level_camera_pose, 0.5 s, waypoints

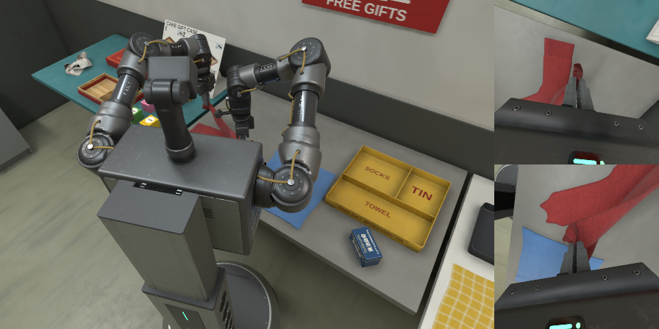R -47 847 885, 1 100 1, -6 0 100, 4. L -213 846 1151, 0 100 0, 52 0 85, 4. Base. Camera 979, -3 74 67, 100 4 0
R488712471501600501494500600004 L447712538500600500552500585004 B500500500

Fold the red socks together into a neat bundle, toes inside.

R489712472501600500494500600005 L448712539500600500552500585007 B498500501
